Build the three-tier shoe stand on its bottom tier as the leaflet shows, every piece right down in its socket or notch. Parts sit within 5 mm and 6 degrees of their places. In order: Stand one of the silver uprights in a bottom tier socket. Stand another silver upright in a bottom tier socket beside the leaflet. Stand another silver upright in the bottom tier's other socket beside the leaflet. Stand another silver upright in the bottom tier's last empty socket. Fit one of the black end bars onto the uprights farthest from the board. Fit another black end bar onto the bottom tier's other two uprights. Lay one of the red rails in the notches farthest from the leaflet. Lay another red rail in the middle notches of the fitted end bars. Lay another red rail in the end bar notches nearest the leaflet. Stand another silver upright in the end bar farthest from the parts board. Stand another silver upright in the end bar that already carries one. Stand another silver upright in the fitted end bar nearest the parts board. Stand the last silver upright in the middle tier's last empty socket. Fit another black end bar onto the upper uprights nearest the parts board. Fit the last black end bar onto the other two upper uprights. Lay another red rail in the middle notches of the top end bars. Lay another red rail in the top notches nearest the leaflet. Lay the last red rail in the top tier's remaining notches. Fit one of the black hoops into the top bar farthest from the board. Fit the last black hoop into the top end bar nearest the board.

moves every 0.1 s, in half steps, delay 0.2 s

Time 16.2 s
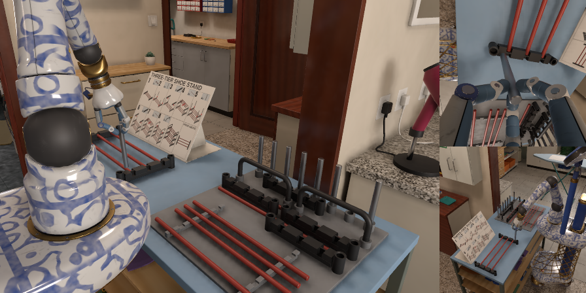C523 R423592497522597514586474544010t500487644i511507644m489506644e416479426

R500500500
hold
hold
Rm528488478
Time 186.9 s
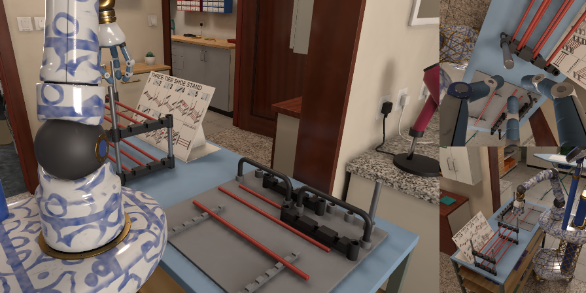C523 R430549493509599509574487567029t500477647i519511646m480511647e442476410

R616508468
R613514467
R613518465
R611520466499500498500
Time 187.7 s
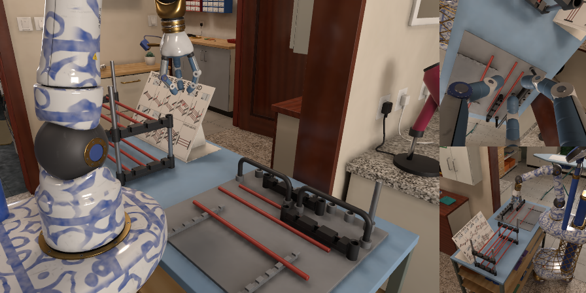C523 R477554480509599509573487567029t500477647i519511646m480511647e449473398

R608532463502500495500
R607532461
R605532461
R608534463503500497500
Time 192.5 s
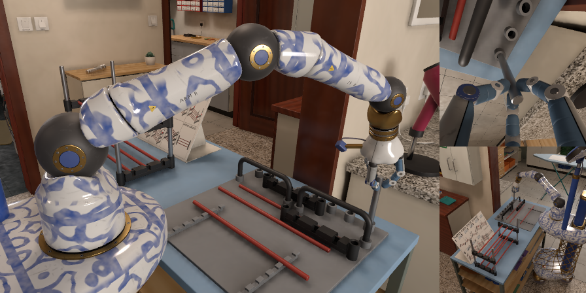C523 R603600440521595521571470563010t500487645i512507646m489506646e515519402

R500474500i474484480
R500484500i474484480
Rt500521488
hold
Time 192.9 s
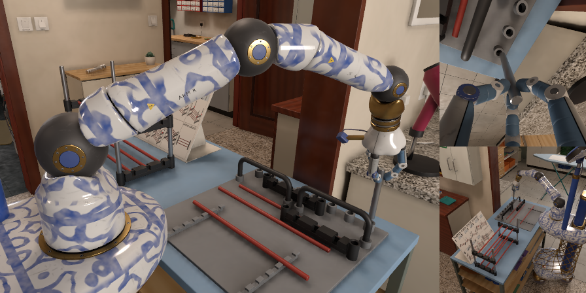C523 R603595440521595521571470564010t500487645i511507645m489506646e514517402

hold
R481492513
R459482529
R435472546
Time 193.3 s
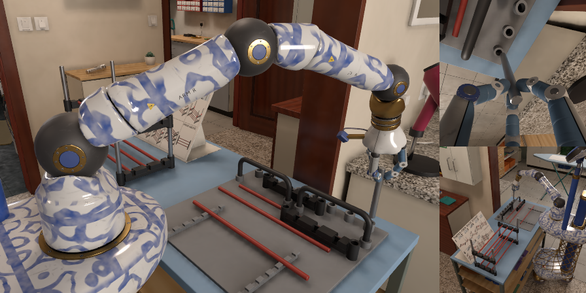C523 R603595440521595521571470563010t500487645i511507645m489506646e514517402

R420468555t500520488i475484481m526486481
R411466561
R411466561
R411466561
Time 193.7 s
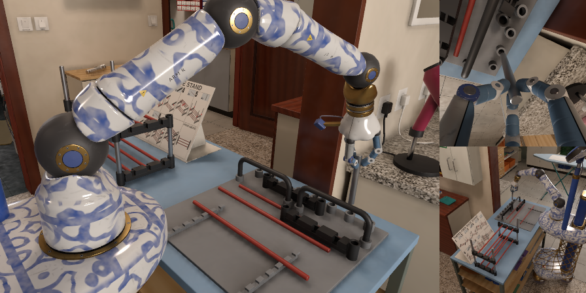C523 R588589450522595522571469563010t500487645i511507645m489506646e506506405

R409466561
R409464561
R409464561499500503500
R409464561
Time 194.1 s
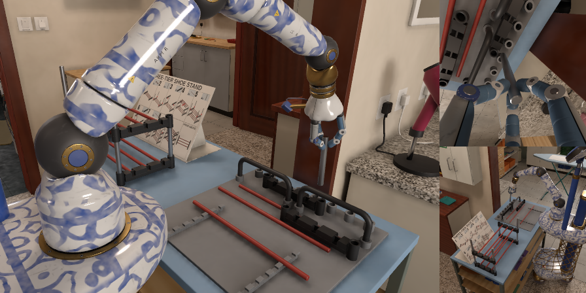C523 R569582463522595521571470564010t500487645i512507645m489506645e493494410

R408466559t500519489i475484481m525487482
R408466559
R408466559499500503500
R408466559
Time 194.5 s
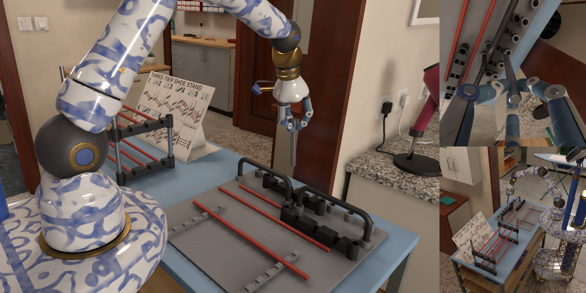C523 R550575475521596521571470564010t500487645i512507646m489506645e481487413

R408468559
R408468558
R406468558
R406468558
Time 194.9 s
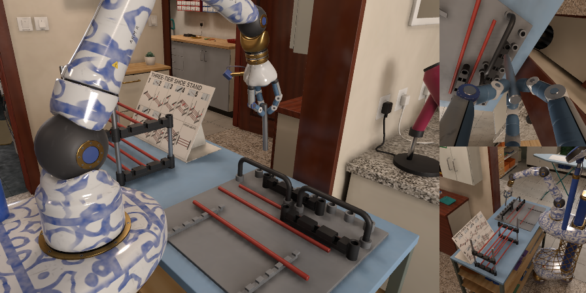C523 R531568488521596520571471564010t500487645i512507646m489506645e470483415

R407470560499500503500
R407472560
R406472558
R403474557
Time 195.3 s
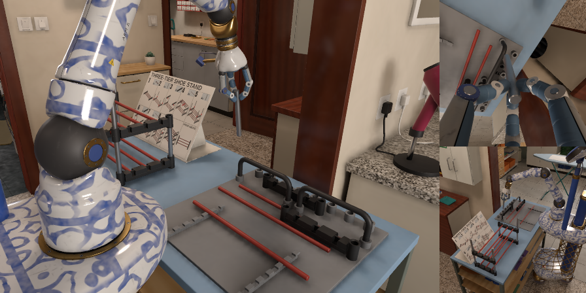C523 R511562499520596519572472564010t500487645i512507646m489506645e462482418

R403476557501500502500
R402478559i476484481m524488483
R404478559
R401482558
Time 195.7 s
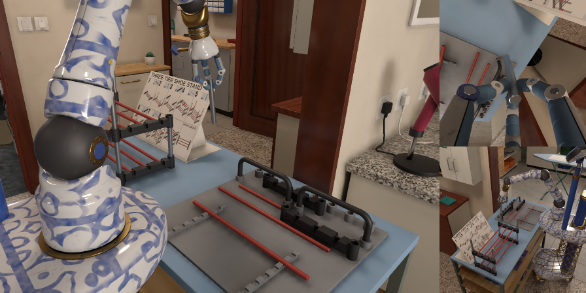C523 R491557511519596519572473564010t500487645i512507646m489506645e456483422

R401484558499500503500
R409490555
R418494550
R437500537
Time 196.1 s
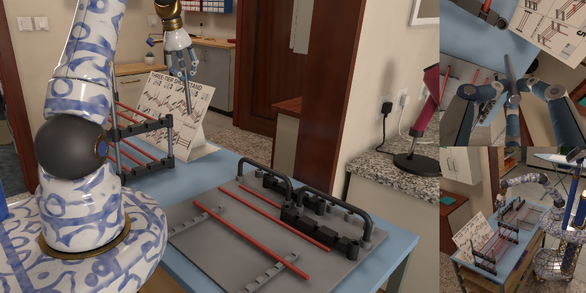C523 R470553523518597518572474564010t500487645i512507645m490506645e450487430

R457504523
R481504511
hold
hold
